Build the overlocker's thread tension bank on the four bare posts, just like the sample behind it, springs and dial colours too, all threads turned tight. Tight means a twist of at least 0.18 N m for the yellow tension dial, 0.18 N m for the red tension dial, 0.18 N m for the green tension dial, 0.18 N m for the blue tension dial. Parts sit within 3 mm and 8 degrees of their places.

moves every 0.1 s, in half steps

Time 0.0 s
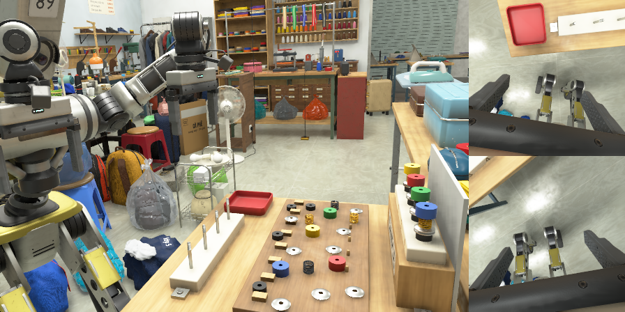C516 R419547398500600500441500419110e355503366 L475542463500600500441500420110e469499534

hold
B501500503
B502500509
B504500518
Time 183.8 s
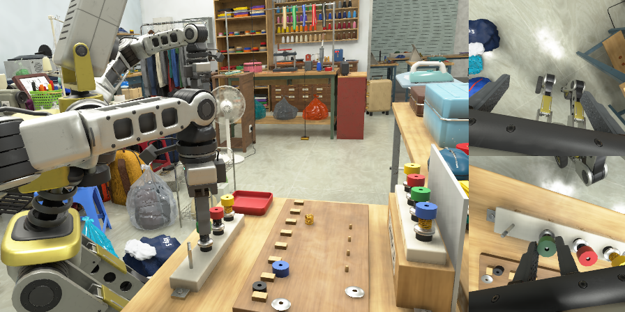C516 R482577407500600500489500599027e428526360 L468542565500600500539500408110e404499596

R503498500500612500500
R503498500501612498500
R503498500501612498500e495486503
R501498498500612500500
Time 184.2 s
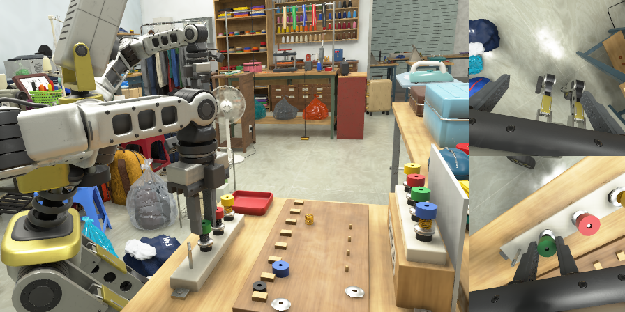C516 R482577407500600500558500581027e427523360 L468542565500600500539500408110e404499596

R501498498500612500500e496490502
R501498498500612500500
R501498498500612500500
R501498498500614500500e495482503
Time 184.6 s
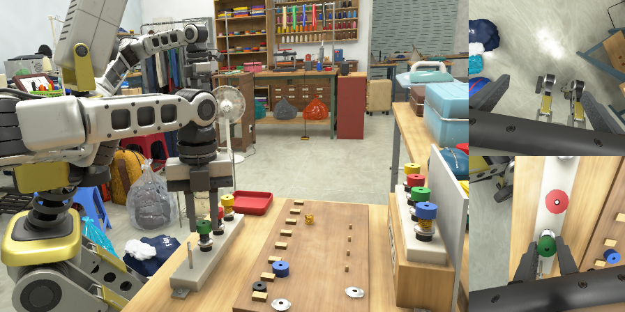C516 R482577408500600500600500500027e427520361 L468542565500600500539500408110e404499596

R501498498500598500510
R501498498498520499508
R500500500500436500500e501514496
R499500502500396500500
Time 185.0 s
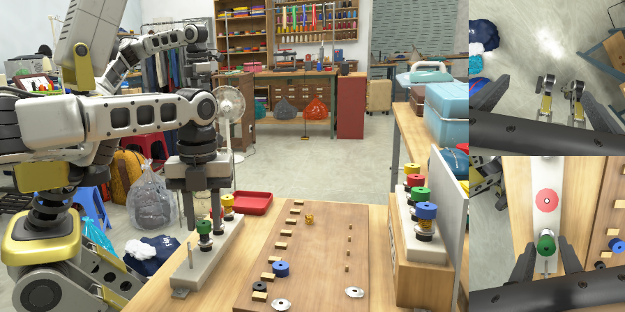C516 R482577407500600500600500494035e427519361 L468542565500600500539500408110e404499596

R500500500500388500500
R500500500500388500500
R500500500500388500500e504520495
R500502500500388500500
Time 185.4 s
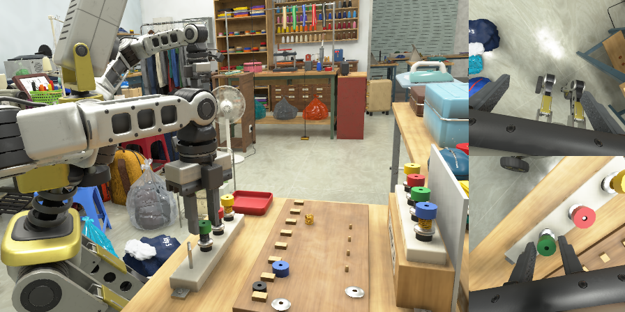C516 R482577407500600500572500570035e427522360 L468542565500600500539500408110e404499596

R500500500500388500500
R500500500500388500500
R500500500500388500500e503514497
R500500500500388500500
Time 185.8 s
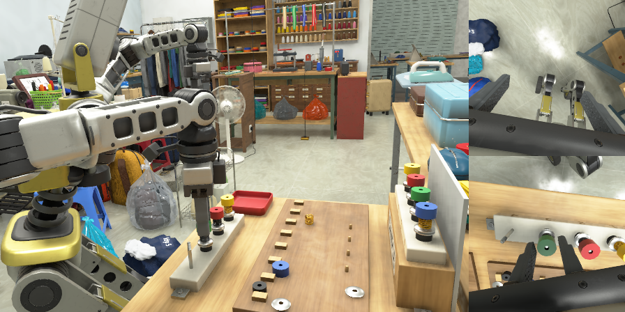C516 R482577407500600500485500599035e428525360 L468542565500600500539500408110e404499596

R500500500500388500500
R500500500500388500500e503514497
R500500500500388500500
R500500500500388500500
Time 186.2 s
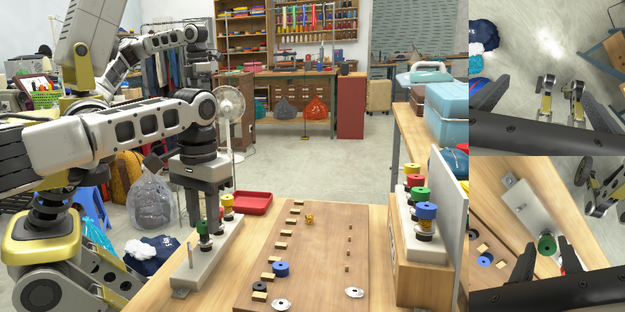C516 R482577407500600500417500555035e429528359 L468542565500600500539500408110e404499596

R500500500500388500500e500510497
R500500500500388500500
R500500500500388500500
R500500500500388500500e504514498
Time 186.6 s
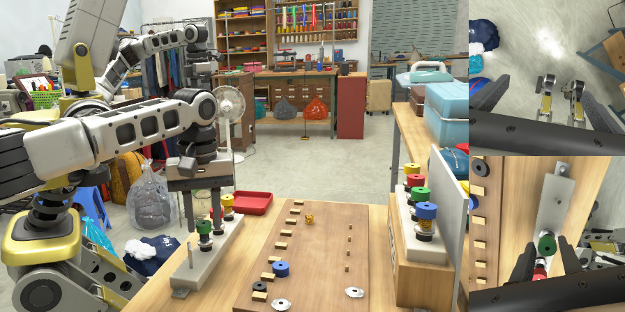C516 R482577407500600500403500475035e429529359 L468542565500600500539500408110e404499596

R500500500500388500500
R500500500500390500500
R500500500500390500500
R500500500500388500500e503510500
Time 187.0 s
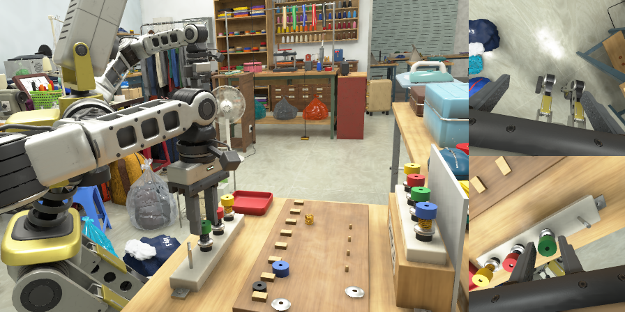C516 R482577407500600500453500412035e429531359 L468542565500600500539500408110e404499596

R500500500500388500500
R500500500500388500500
R500500500500396500500e501508498
R500500500500434500500
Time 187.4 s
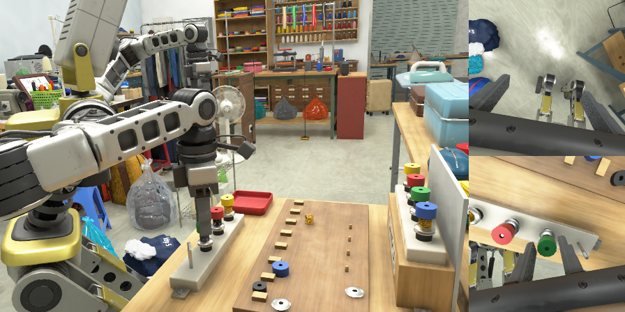C516 R482577407500600500522500403035e430533359 L468542565500600500539500408110e404499596

hold
hold
hold
R500500500500546500465
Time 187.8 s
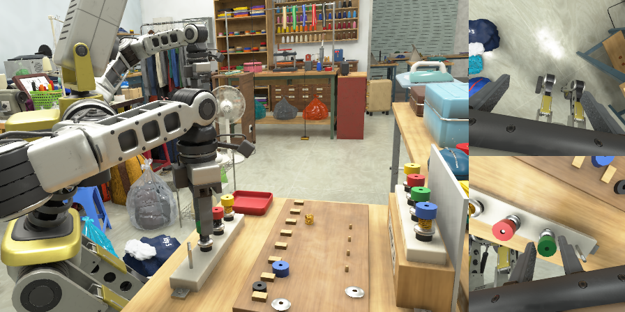C516 R482577407500600500529500404030e430534359 L468542565500600500539500408110e404499596

R500500500500592500500e497494500
R500500500500610500500
R500500500500612500500
R500500500500612500500e500498500
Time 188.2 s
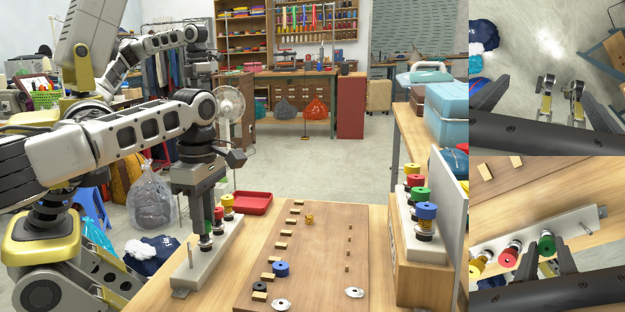C516 R482577407500600500450500413026e429532359 L468542565500600500539500408110e404499596

R500500500500612500500
R500500500500612500500
R500500500500612500500
R500500500500612500500
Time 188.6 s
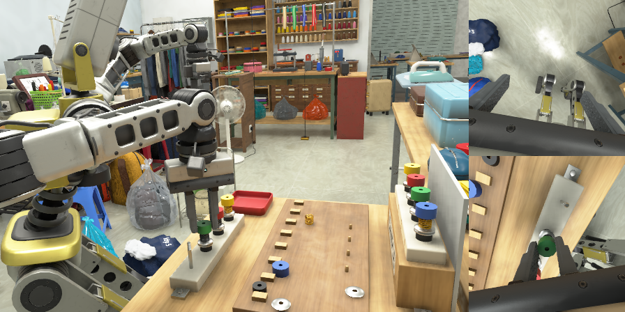C516 R482577407500600500402500479026e429530359 L468542565500600500539500408110e404499596

R500500500500612500500e499492502
R502500501500612500500
R502500501500612500500
R502500501500612500500e500494500
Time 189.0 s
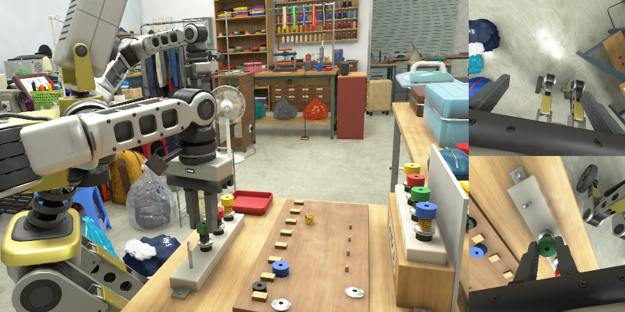C516 R482577407500600500413500550026e428528359 L468542565500600500539500408110e404499596

R502500501500612500500
R502500501500612500500
R502500501500612500500
R503500500501612498500e494492500
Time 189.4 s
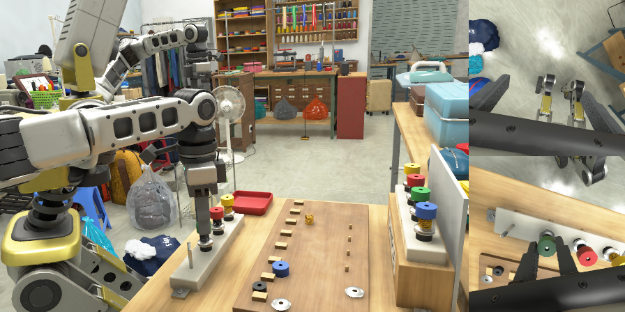C516 R482577407500600500489500599026e428525360 L468542565500600500539500408110e404499596

R503500500501612498500
R503498500500612500500
R503498500500612500500e499488502
R503498500500612500500
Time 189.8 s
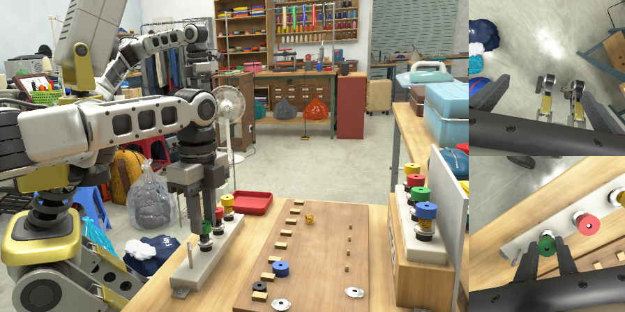C516 R482577407500600500567500575026e427523360 L468542565500600500539500408110e404499596

R501498498500612500500
R501498498498614499500e497488503
R501498498498612499500
R501498498500612500500
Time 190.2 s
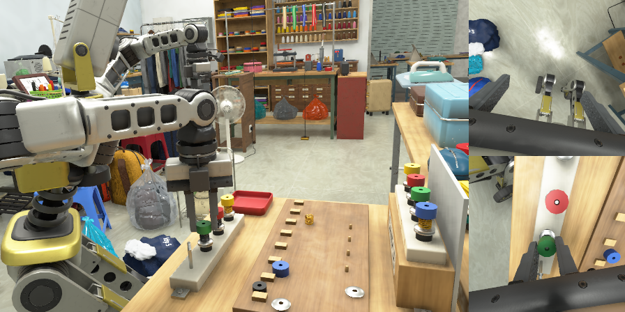C516 R482577408500600500599500511026e427520361 L468542565500600500539500408110e404499596

R501498498500598500510
R501498498500520500509e500500500
R500500500500436500500
R500502500500396500500
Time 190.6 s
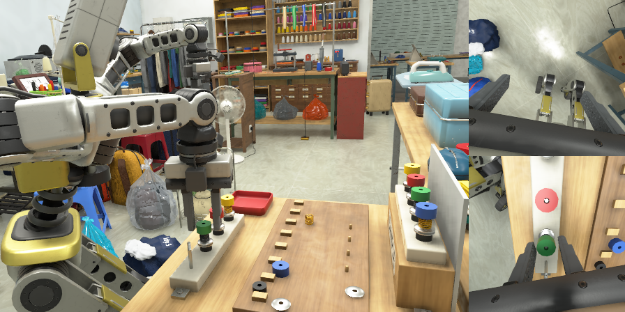C516 R482577407500600500600500504035e427519361 L468542565500600500539500408110e404499596

R500500500500388500500e504518495
R500500500500388500500
R500500500500388500500
R500500500500388500500e503514497
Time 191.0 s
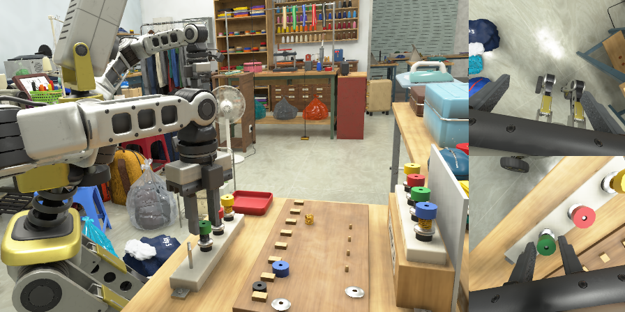C516 R482577407500600500572500570035e427522360 L468542565500600500539500408110e404499596

R500500500500388500500
R500500500500388500500
R500500500500388500500e501514496
R500500500500388500500
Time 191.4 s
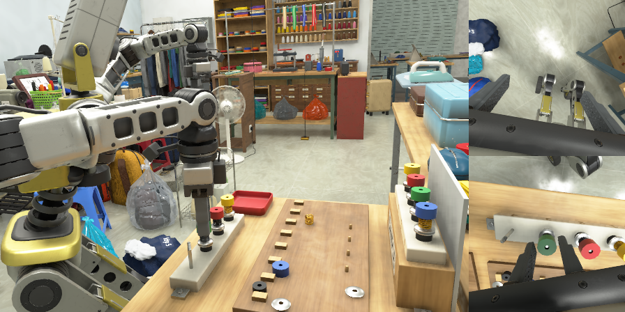C516 R482577407500600500496500600035e428525360 L468542565500600500539500408110e404499596

R500500500500388500500
R500500500500388500500e503514497
R500500500500388500500
R500500500500388500500
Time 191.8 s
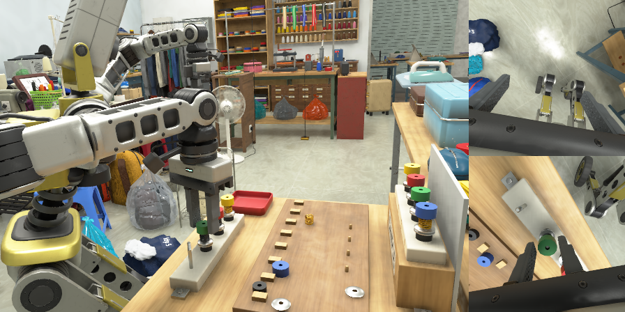C516 R482577407500600500417500555035e429528359 L468542565500600500539500408110e404499596

R500500500500388500500e500510497
R500500500500388500500
R500500500500388500500
R499500502500388500500e500512497
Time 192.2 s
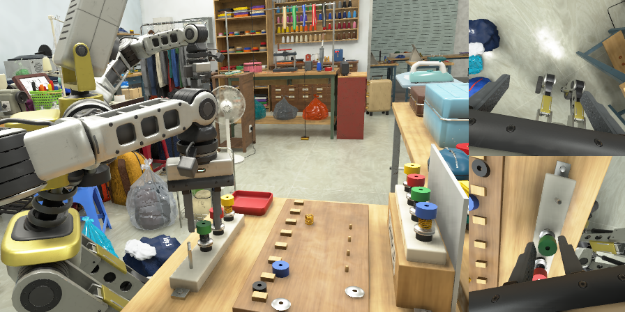C516 R482577407500600500401500485035e429529359 L468542565500600500539500408110e404499596

R499500502500388500500
R500500500500388500500
R500500500500390500500e500512497
R500500500500390500500
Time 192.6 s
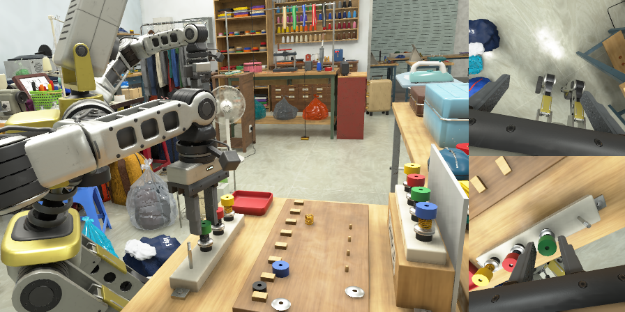C516 R482577408500600500453500412035e429532359 L468542565500600500539500408110e404499596

R500500500500388500500
R501500498500388500500
R501500498500404500465e501510498
R500500500500480500500
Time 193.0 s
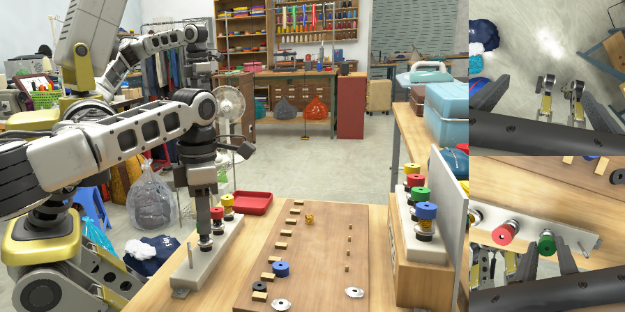C516 R482577407500600500522500403027e430534359 L468542565500600500539500408110e404499596

R500500500499564502500
R500500500499604502500
R500500500500612500500e496496499
R500500500500612500500
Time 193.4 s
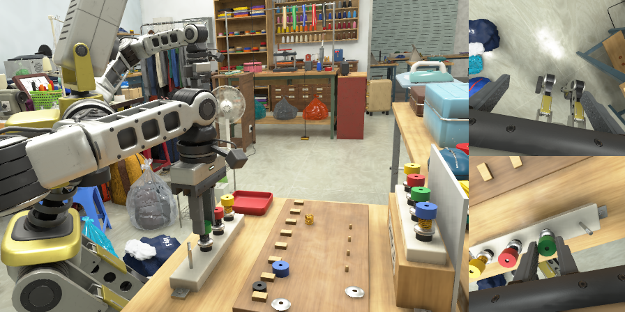C516 R482577407500600500450500413027e430532359 L468542565500600500539500408110e404499596

R500500500500612500500
R500500500500612500500e497494500
R500500500500612500500
R500500500500612500500
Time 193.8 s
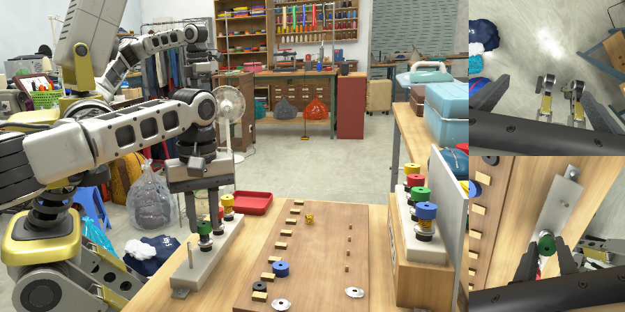C516 R482577407500600500402500479027e429531359 L468542565500600500539500408110e404499596

R500500500500612500500
R502500501500612500500e502494501
R502500501500612500500
R502500501500612500500
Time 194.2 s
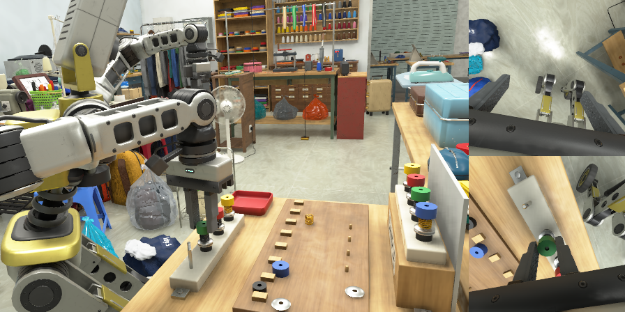C516 R482577407500600500419500559027e428528359 L468542565500600500539500408110e404499596

R502500501500612500500
R502500501500612500500e502492501
R502500501500612500500
R503500500500612500500
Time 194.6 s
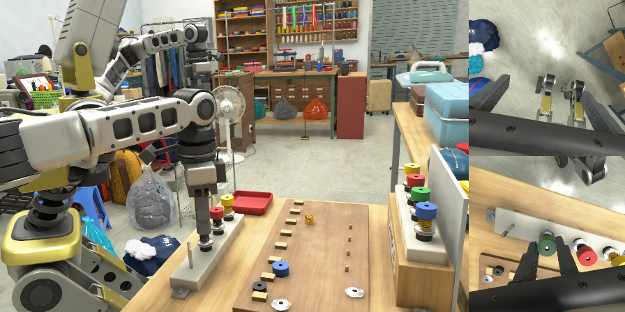C516 R482577407500600500489500599027e428526360 L468542565500600500539500408110e404499596

R503500500500612500500e499490502
R503500500500612500500
R503500500500612500500
R503500500500612500500e499488502
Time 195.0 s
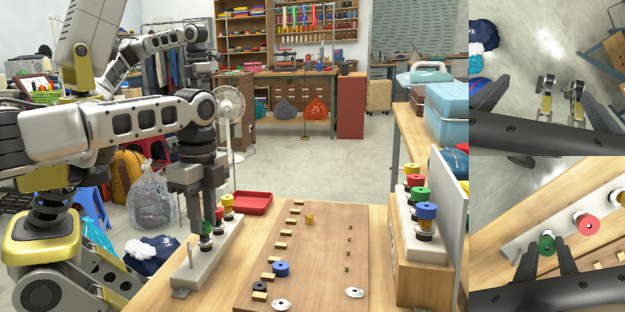C516 R482577408500600500567500575027e427523360 L468542565500600500539500408110e404499596

R501500498500612500500
R501500498500612500500
R501498498500612500500e497488503
R501498498500614500500
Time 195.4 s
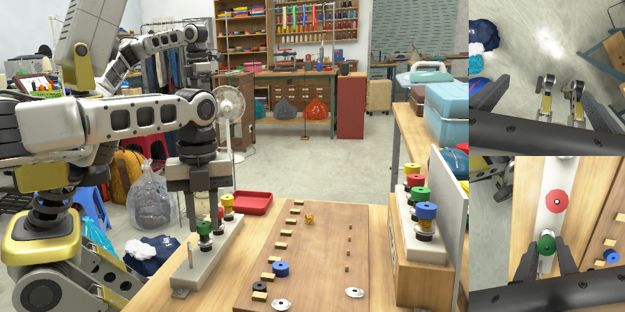C516 R482577407500600500599500511026e427520361 L468542565500600500539500408110e404499596

R500500500500606500500
R500500500500568500500
R500500500500528500500
hold
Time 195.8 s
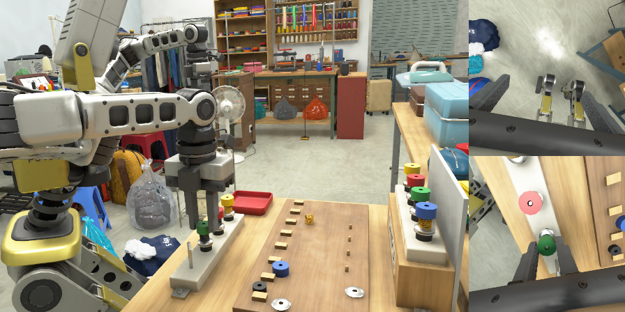C516 R482577407500600500592500462027e426517362 L468542565500600500539500408110e404499596

hold
R500500500500462500510e503512497
R500500500500422500508
R500500500500406500500
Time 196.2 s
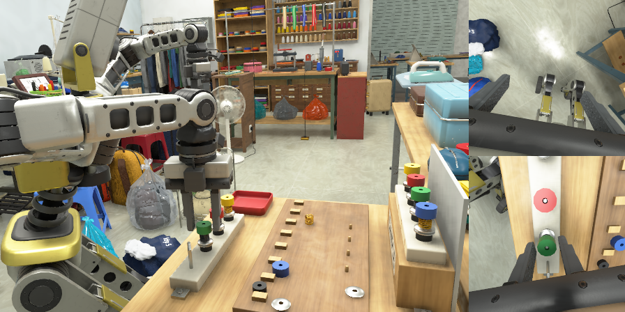C516 R482577407500600500600500498034e426519361 L468542565500600500539500408110e404499596

R501500498500404500500
R501500498500404500500e504518495
R500500500498404499500
R500500500498404499500
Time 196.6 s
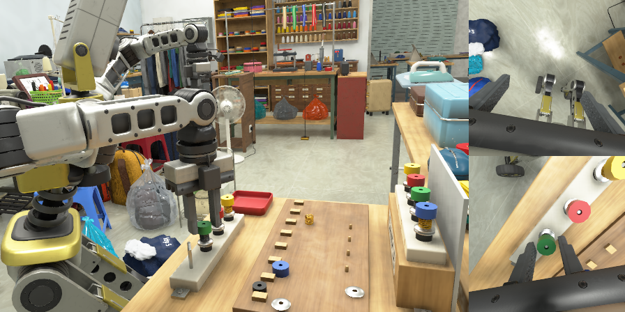C516 R482577407500600500576500565034e427522360 L468542565500600500539500408110e404499596

R499500502500418500465
R500500500500490500500
R500500500500568500500e502498501
R500500500500606500500
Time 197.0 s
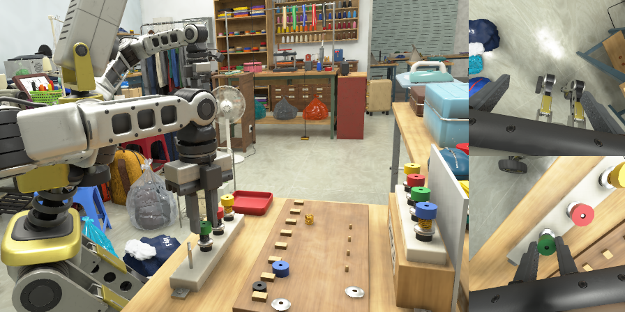C516 R482577407500600500582500557026e427523360 L468542565500600500539500408110e404499596

R500500500500612500500
R500500500500614500500
R500500500500606500500e497486503
R500500500500566500500
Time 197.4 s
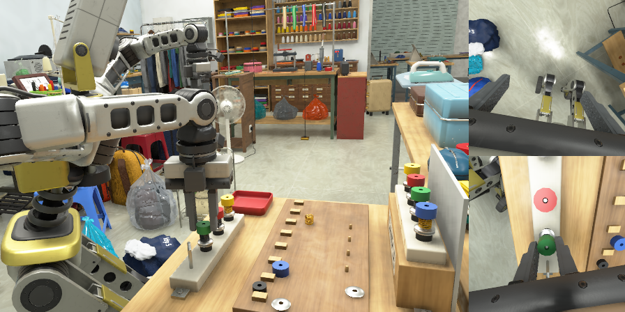C516 R482577407500600500599500484026e427519361 L468542565500600500539500408110e404499596

R502500501500526500500
hold
hold
R500500500501540498500
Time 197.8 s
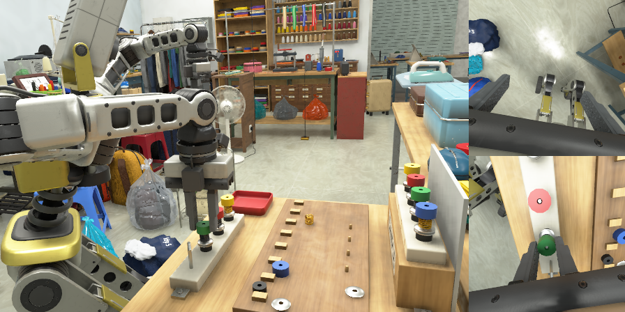C516 R482577407500600500597500476026e427519361 L468542565500600500539500408110e404499596

R500500500501572498500
R501500498500556500500
hold
hold
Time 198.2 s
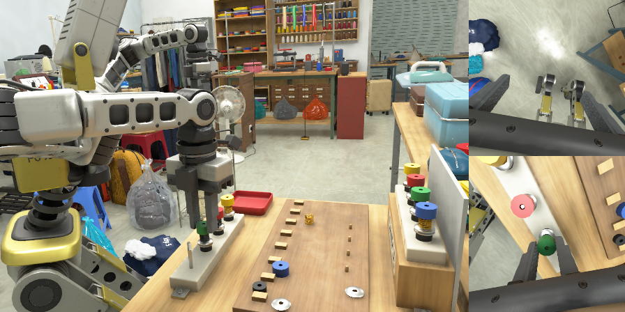C516 R482577407500600500585500448027e426517362 L468542565500600500539500408110e404499596

hold
R500500500500502500510
R500500500500502500509
hold
R500500500
